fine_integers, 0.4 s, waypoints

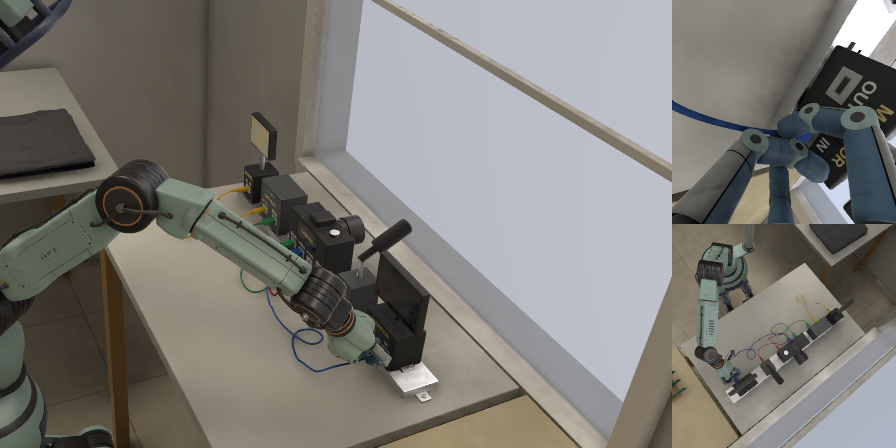R 627 -278 40, 55 14 -82, 83 4 56, 14, tips 0 29 102, 8 -1 125, -9 -1 125. Base. Camera 24 -1316 1071, 37 77 -53, 92 -38 10
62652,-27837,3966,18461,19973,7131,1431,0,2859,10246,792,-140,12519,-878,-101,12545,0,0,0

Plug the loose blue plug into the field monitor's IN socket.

62400,-27841,4042,18466,19991,7122,903,0,1789,11429,1287,508,13339,-1281,446,13366,-9,-1,-1
